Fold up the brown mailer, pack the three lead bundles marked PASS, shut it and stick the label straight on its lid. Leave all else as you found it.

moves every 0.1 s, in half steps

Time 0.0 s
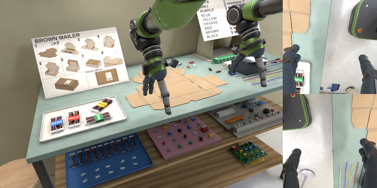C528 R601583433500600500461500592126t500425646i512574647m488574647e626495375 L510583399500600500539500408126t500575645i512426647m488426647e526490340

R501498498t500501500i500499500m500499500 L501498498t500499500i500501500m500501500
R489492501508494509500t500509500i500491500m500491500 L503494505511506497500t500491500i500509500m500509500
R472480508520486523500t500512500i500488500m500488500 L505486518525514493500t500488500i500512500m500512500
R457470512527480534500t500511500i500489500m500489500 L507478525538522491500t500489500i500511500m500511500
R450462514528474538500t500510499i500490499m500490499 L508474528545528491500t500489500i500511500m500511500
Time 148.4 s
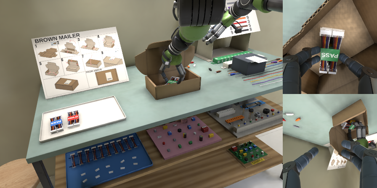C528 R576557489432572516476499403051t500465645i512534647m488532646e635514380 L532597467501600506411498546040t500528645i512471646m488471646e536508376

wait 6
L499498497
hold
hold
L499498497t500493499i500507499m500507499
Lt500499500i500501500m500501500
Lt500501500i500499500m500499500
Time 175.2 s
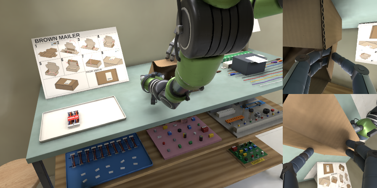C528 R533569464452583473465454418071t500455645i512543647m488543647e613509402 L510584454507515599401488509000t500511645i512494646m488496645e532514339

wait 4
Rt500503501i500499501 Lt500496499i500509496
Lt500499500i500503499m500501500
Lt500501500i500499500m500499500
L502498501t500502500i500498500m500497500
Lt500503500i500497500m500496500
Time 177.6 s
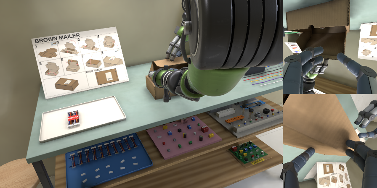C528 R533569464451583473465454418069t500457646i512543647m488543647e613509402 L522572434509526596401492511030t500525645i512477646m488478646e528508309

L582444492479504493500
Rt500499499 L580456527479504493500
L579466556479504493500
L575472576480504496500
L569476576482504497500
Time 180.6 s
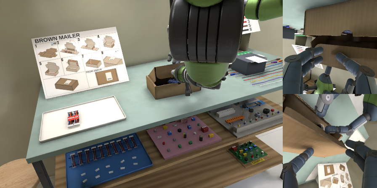C528 R535572461450582474464452420071t500455645i512543647m488543647e616510399 L544581451517531594402500518027t500522645i512477646m488478646e527513330

R505524478513496493500 L505528491
R505526476513494493500 L505526491t500505501
R505528478513494493500 L504524489
R506526481511496493500 L505514478t500505501
R506526481510496495500t500502500 L507500464
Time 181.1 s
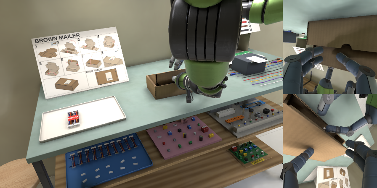C528 R535576458454587481465463414070t500455646i512543647m488543647e618511395 L545587448517531593402500518029t500523646i512477646m488478646e527513332

R506528481510496495500 L507488452t500505501
R506530481513496493500t500502500 L507478445
R503532484517496493500 L498472441t500499499
R503536484521496492500 L486460439t500497499
R502534486521496492500 L473452439
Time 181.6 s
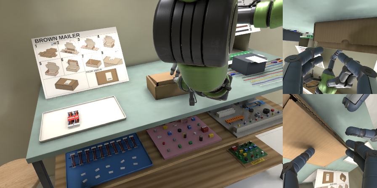C528 R536582455459591489466474409069t500457645i512543647m488543647e619512392 L545582437517531593402500518031t500526646i512477646m488478646e521511322

R502528488517498493500 L467448437t500498500
R500522492512498495500 L472456449
R502520492509498497500t500499500
R502516494507500498500
hold
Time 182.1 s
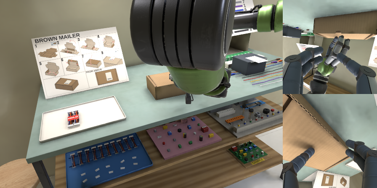C528 R536586454463593499467486407069t500457645i512543647m488543647e620512390 L540575428517531593402500518030t500524646i512477646m488478646e515507311

hold
R503510499498500499500t500499501
hold
Rt500498501
Rt500497501
hold
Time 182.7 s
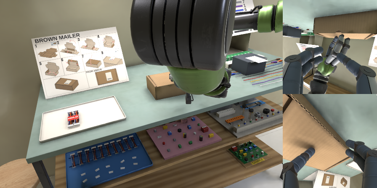C528 R536586454463593501467488407068t500457646i512543647m488543647e620512390 L540575428517531594402500518030t500524646i512477646m488478646e515507311

hold
Rt500496501
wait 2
R506474500t500504500i500495500m500495500 L475468494t500495500i500504500m500504500
R515442507495502503500t500511500i500488500m500488500 L447440490501498498500
R540424527491518510500m500488500 L428432494504490489500t500495500i500504500m500504500
R574434546485538516500t500504500i500498500m500498500 L427444507508478475500t500495500i500504500m500504500
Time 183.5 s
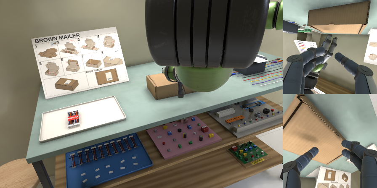C528 R538580456462593499464485408052t500465646i512534647m488534647e622513389 L533568428516531594401502516022t500520646i512481646m488481646e518505303

R604454562480554523500t500507498i500494499m500494499 L432466525512464460500t500496500i500504500m500504500
R623472570477564528500t500504500i500496500m500496500 L435482541514452450500t500499500i500501500m500501500
R633482571478568531500t500507498i500494499m500494499 L435494547515446444500t500494498i500504499m500504499
R637488566478572531500t500515496i500488497m500488497 L435498547514444442500t500499500i500502500m500502500
R639490558480572531500t500503500i500497500m500497500 L433500540514442442500t500495498i500503499m500503499
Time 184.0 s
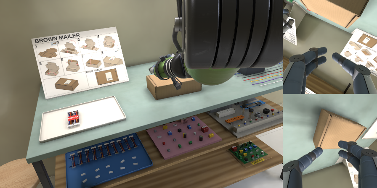C528 R566572471444582508432459440029t500478643i512524645m488524645e631514385 L516563436491519598410540484011t500514645i512485646m488486646e526507307

R640492550482574532500t500496502i500502501m500502501 L432500535514442442500t500491497i500507498m500506498
R642498540484574531500 L436502530513442443500t500499500i500501500m500500501
R643502532486574531500t500495501 L439502527513442443500t500504502i500499501
R643506526488574532500i500501500 L442502524513440445500
R641510519490574532500 L445502523513440445500t500504501
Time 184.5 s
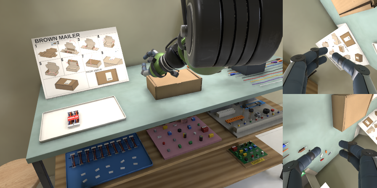C528 R595572480436570532424436486040t500471646i512528647m488528646e636514377 L502564442457519588447574458010t500514645i512487646m488486647e530511318

R639514510492574533500 L450502520511440445500
R637516503494574534500 L455502517511440445500
R636520494494576534500 L460502515511440445500
R636522488496576534500 L467504513509440444500
R634526479496576534500 L475504513507440444500
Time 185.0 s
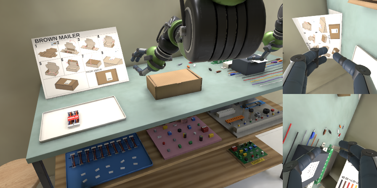C528 R625576481446556562447420526040t500471646i512528647m488528646e634513368 L492565446434536566501589454012t500515645i512487646m488486647e532513331

R632530474498576533500 L483506514505440443500
R630534467500576534500 L489506515505440443500
R620534464501572532500 L495506517505440443500
R584526472502550521500 L504508520503440442500
R545512483501528511500 L514510523499442441500
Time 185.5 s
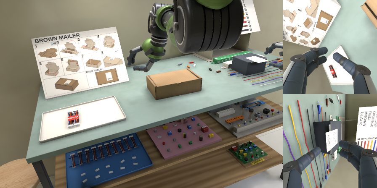C528 R649582476469547583483412544040t500471646i512528647m488528646e628513364 L491567449431563537555578470012t500515645i512486646m488486647e531514346

L521512526498444441500
L525512529498444439500
L532514533497446436500
L536514539495448436500
L541518544494452433500
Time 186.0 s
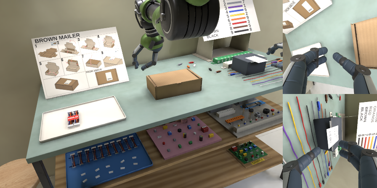C528 R650582475471547584485412544040t500471646i512528647m488528646e628512363 L498572455457589512590544498012t500515645i512486646m488486647e527512363

L541520549494454433500
L541522550492456431500
L539522550494460433500
L529514536495472450500
hold
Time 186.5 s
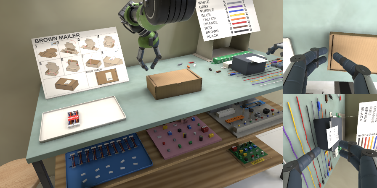C528 R650582476471547583485412544040t500471646i512528647m488528646e628512363 L506576465498600500597502524012t500515645i512486646m488486647e519505380

hold
L501500498
hold
hold
R489516507t500505500i500495500m500495500
